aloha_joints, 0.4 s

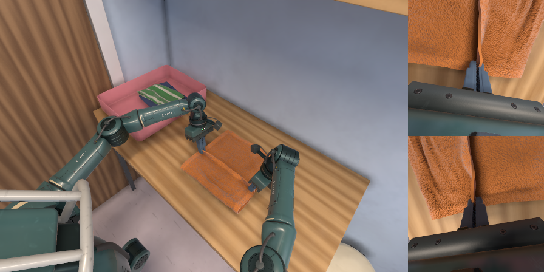R joints 108 15 -110 44 -51 91 -62, 595 -120 791, -10 26 -96, 99 0 -11, 3. L joints 103 18 -96 47 -64 95 -59, 592 130 790, -10 -25 -96, -99 0 10, 3. Torso joints 105. Base. Camera 175 -269 1475, 51 47 -72, 69 -72 2
[1.802, 0.319, -1.668, 0.818, -1.122, 1.664, -1.028, 0.03, 1.891, 0.265, -1.920, 0.776, -0.891, 1.590, -1.083, 0.02, 0.105, 0.000, 0.000, 0.000]

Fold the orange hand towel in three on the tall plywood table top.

[1.801, 0.318, -1.668, 0.815, -1.121, 1.666, -1.029, 0.00, 1.891, 0.270, -1.920, 0.787, -0.891, 1.587, -1.079, 0.00, 0.105, 0.000, 0.000, 0.000]
